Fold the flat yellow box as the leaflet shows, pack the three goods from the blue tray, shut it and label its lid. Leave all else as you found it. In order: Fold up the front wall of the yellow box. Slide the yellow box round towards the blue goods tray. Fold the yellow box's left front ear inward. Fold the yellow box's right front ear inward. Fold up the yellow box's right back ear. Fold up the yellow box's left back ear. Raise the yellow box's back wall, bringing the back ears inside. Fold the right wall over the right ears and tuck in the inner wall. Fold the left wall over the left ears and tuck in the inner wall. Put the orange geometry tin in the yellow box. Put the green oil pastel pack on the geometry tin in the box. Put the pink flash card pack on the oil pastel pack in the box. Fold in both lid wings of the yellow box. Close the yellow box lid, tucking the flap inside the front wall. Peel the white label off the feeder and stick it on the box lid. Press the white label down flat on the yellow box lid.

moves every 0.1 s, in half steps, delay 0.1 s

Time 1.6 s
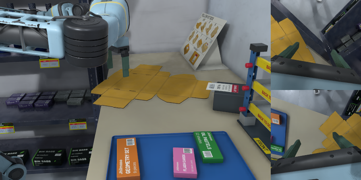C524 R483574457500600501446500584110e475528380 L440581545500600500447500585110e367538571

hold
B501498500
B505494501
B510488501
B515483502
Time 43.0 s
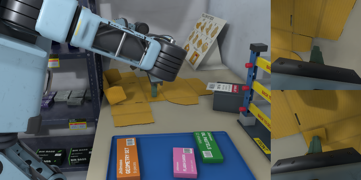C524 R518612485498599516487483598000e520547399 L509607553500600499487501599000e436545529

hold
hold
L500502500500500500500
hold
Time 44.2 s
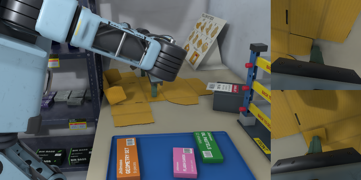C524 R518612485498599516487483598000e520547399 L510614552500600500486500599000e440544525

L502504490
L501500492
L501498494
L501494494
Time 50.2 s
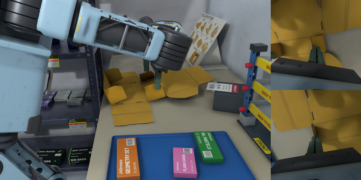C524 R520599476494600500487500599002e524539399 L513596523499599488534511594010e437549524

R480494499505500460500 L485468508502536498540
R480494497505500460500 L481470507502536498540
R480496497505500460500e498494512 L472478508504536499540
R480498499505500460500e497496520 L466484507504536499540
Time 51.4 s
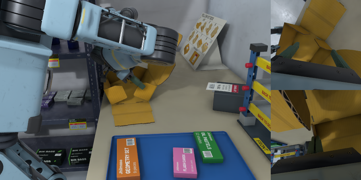C524 R506597474570570511486499599002e518541411 L493587526498600498592503539109e421545543

L469498503502536498500
L477500502502534498500
L488500502502520498500
L496500499500506500500
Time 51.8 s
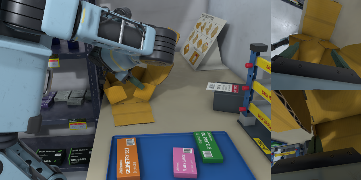C524 R506597474571569511486499599002e517542412 L487587526500600500599500515109e414544547

hold
hold
hold
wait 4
L502516502
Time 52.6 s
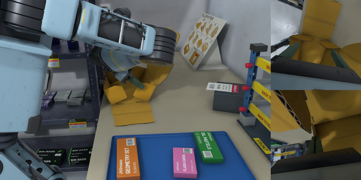C524 R506597474571569511486499599002e517542412 L487587526499600500599501514109e414544547

L503534507500502500500
L501538504
R502504500500500500538 L500528502
hold
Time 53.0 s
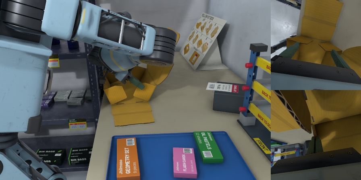C524 R506597474571569511486499599002e517542412 L487592527499600500599501513109e413546546

L496512499
hold
hold
hold
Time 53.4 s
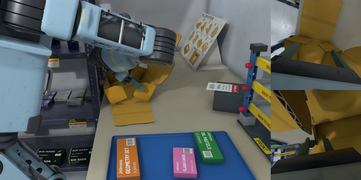C524 R506598474571569511486499599040e517542412 L488593527502600500599498513109e412547546

R498496500
R484482499
R466466496e496482522 L492512501499500506487
R454456496e498462536 L490514500
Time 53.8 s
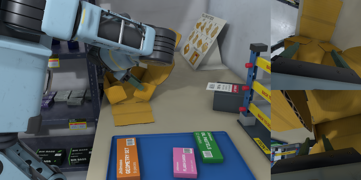C524 R504595473571569511486499599040e517542412 L488593527502600500599498513109e412547547

R455454490500500502500e500448536 L490516500499500506474
R474464463497500516500e522436504 L492516501
R495478434495502528460e545424461 L494516499501500504486
R503496419494502536500e550432433 L496518499
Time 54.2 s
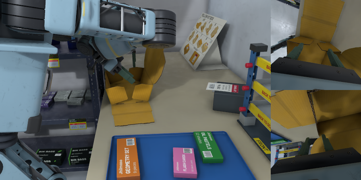C524 R496587468566574510486499599040e519531417 L487594527501600500599499513076e412547547

R504512417496502538500e545456414 L498516500499500504486
R503532419496500536500e537490401 L496520499
R504540426494500536500e528508393 L496520499499500504490
R506546430494500536500e520512392 L496522499
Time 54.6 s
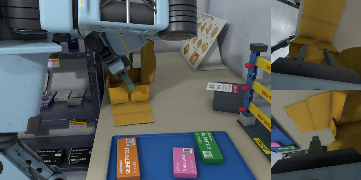C524 R497590450544589507486499599000e529522400 L487595527501600500599499513048e412548546

R506548430496502536500e512510391 L498520500
R504550428494502536500e504510391
R505548432494500536500e497506396
R508542442496500536500e493500410
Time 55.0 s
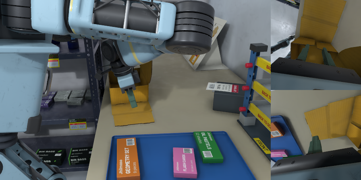C524 R498601434519598503487500599000e531524376 L487596527501600501599499513044e412548546

R505532456496500534500
R504516478497500520500
R503504494
hold
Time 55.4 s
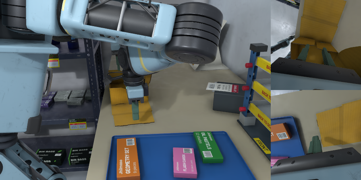C524 R498606427500600500487500599000e530524361 L487596527501600501599499513044e412548546

R502500502500500500500
R502500502
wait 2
R500526500
R498550498
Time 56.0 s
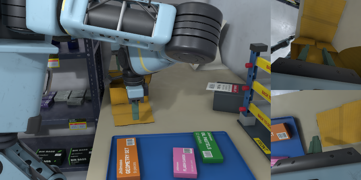C524 R498607427500600501487499599000e530524361 L487596527501600500599499513044e412548546

R498548502
R500528510
R499512516
R501508520
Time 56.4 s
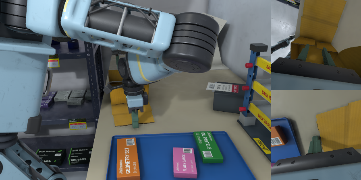C524 R498614427500600500487500599000e529529363 L487596527501600501599499513044e412548546

R500506522
R501502520
R500500512
R501496508504500501500
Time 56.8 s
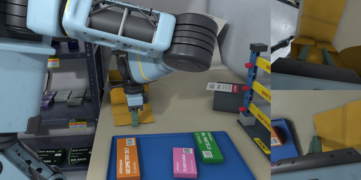C524 R497614429500600499487501599000e530529365 L487596527501600500599499513044e412548546

R501490506514500502500
R501486506524500502500e494488452
R501484506532500503500e488488437
R501480508536500504500
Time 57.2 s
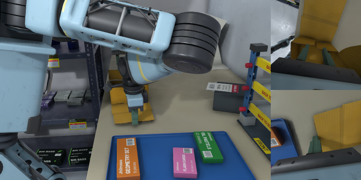C524 R497612430499599511487489599000e529528360 L487596527501600501599499513044e412548546

R500478510538500504500
R500476510534500504500
R501486508522500504500
hold
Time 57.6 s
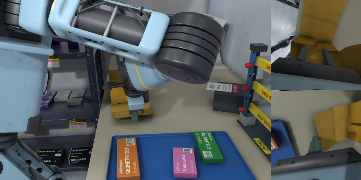C524 R497607431495593536488464592000e525527345 L487596527501600501599499513045e412548546

R501500504
hold
hold
hold
R502502502501496492500
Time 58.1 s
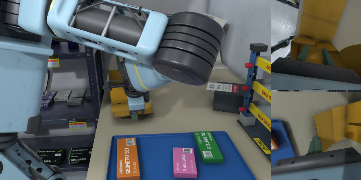C524 R497607431495592538488462592000e524527343 L487596527501600501599499513044e412548546

R502504502503492484500
R502504502503490482500
R502504502503490480500
R502502502504494474500
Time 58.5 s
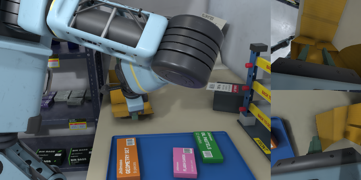C524 R497607431501592540480461590000e523528343 L487596527501600501599499513044e412548546

R501500504507498471500
R501498506513508480500
R499496504517518495500
R499496504519524507500e489508482
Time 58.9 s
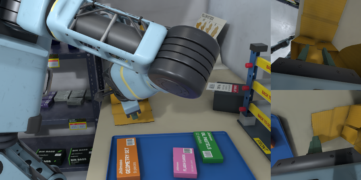C524 R497607432517587546473460587000e522533342 L487596527501600500599499513044e412548546

R499494508520524515500
R498492510517514521500
R498492510512504522500
R500494510505494519500
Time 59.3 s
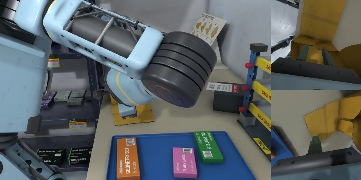C524 R497606433516582554491446584000e519533338 L487596527501600500599499513044e412548546

R499496508498488514500
hold
hold
hold
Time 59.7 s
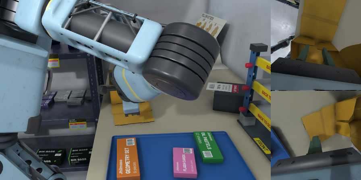C524 R496604434505583556493445583000e520530337 L487596527501600500599499513044e412548546

hold
hold
R503508494486496502500 L495518503
R504514487471494503500
R505516485465492502500 L495518505
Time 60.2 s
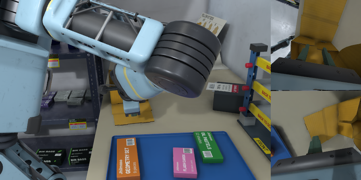C524 R497605433504587550491451586000e521529338 L487596527501600500599499513044e412548546

R503518482465492502500e526486549 L495518507
R503516482465492502500 L494518509
R505516483465494502500
R504514487465494502500 L495518507
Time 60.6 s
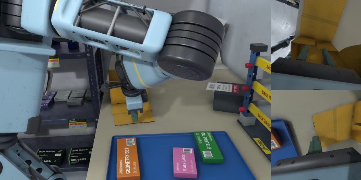C524 R497609429500597526486474596000e526527348 L487596527501600500599499513044e412548546

R502512490465492502500
R500512498468494499500
R499516504472498497500
R500518510484500499500
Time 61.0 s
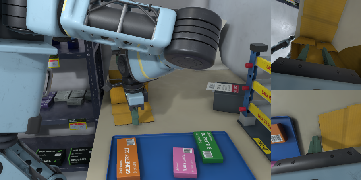C524 R498612427500600502482498598000e530526361 L487596528501600500599499513044e411548547

R500518512
R500512514
R500504514500500498500
R500504514502500486500e502502525
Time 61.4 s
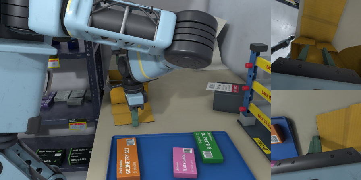C524 R497614429500600497482503598000e530528368 L487596528501600500599499513045e411548547

R500500510504500474500
R500498510506500466500
R501498508506502464500
R499496508512506467500
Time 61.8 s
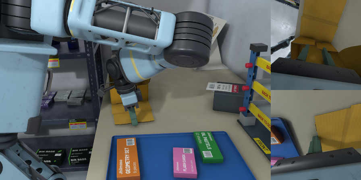C524 R497614430520598498483505598000e530530374 L487596528501600500599499513044e411548547

R499496508519510473500
R499494508529508487500
R501492508535504500500e497498445
R501490506537500506500e495490430
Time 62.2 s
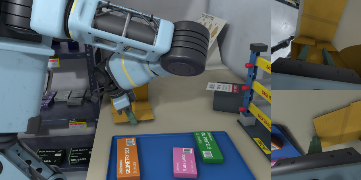C524 R497613431534593512489492599000e529535375 L487596528501600500599499513044e411548547

R501488506537500506500e493492424
R501486506537500508500e487496423
R501484508537498508500e483494422
R500484510535496510500
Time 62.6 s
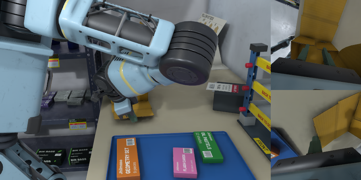C524 R497610432529588537490464593000e527533359 L487596528501600501599499513044e411548547

R500482512532496514500
R500482512523492518500e476490435
R498482512515488519500
R500488510508492512500
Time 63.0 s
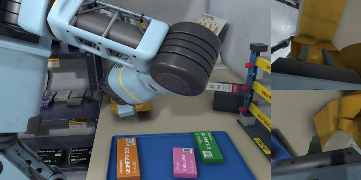C524 R497606434517581556492445583000e523531343 L487596528501600501599499513045e411548547

L496518501
R501500504
hold
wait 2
R499490508508500503500
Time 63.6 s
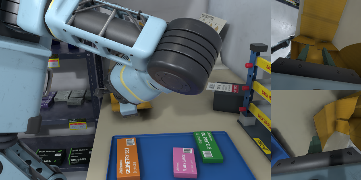C524 R497604435513580558491442581000e522529340 L487596528501600500599499513045e411548547

R498478514515498505500
R497472520517498505500
R498468524515498505500
R498468526510498502500
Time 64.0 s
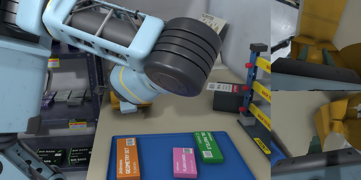C524 R496600437510575565492435576000e520528337 L487596528501600501599499513045e411548547

R498474526504500501500
R499484518
hold
hold
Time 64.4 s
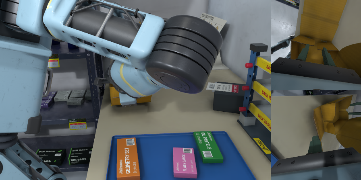C524 R495595441509572569493431572000e521527338 L487596528501600500599499513044e411548547

hold
hold
R500502512490494500520
R498502524482488501540e531478558
R499502532478486500540e538468575
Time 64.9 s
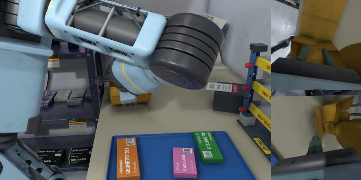C524 R495595443507575566491435575007e522527340 L487596528501600501599499513045e411548547

R500500536476486500540e535466583
R499496542480490497534
R498496550489496494540
R497502556499500492527
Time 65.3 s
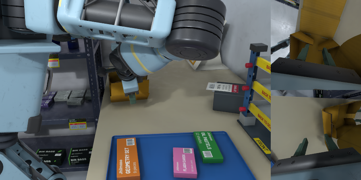C524 R495594450504584555483447583065e529521356 L487596528501600501599499513046e411548546

R498508562510500491517
R498516559517498495500e498534536
R500522551519496495488e494538521
R498516536513496496500e495528517
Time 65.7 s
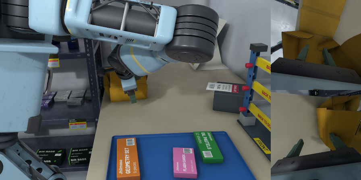C524 R494596463507579562480441578089e531526368 L487596528501600501599499513046e411548546

R496506526504498499480
R496492526498500500500
R497486528496502497492
R496482536493502495500
